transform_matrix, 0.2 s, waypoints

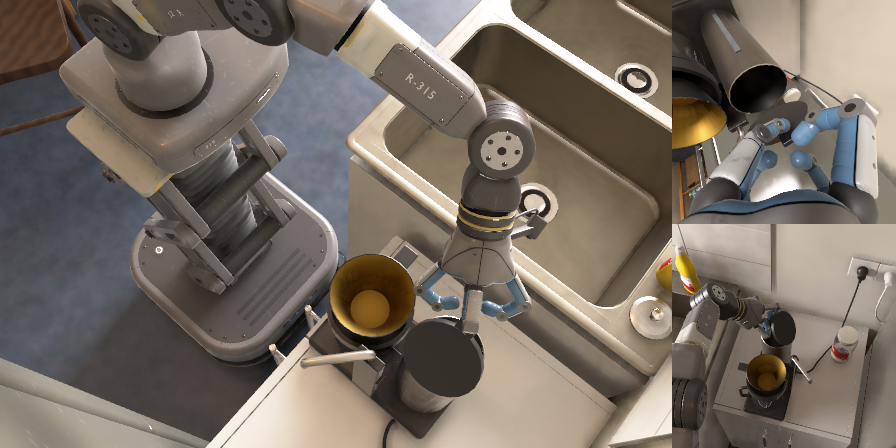R 587 -29 1110, 38 -52 -77, 35 -69 64, 6, tips 0 0 123, 19 0 91, 0 19 91, -19 0 91. Camera 596 -265 1872, -25 28 -93, 76 66 0
matrix: 0.858 0.349 0.377 0.587 0.508 -0.688 -0.519 -0.029 0.079 0.636 -0.767 1.110; gripper: 0.006; thumb: 0.000 0.000 0.123; index: 0.019 0.000 0.091; middle: 0.000 0.019 0.091; ring: -0.019 0.000 0.091

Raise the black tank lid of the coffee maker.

matrix: 0.859 0.348 0.376 0.588 0.507 -0.688 -0.520 -0.057 0.077 0.637 -0.767 1.127; gripper: 0.005; index: 0.020 0.000 0.091; ring: -0.020 0.000 0.091
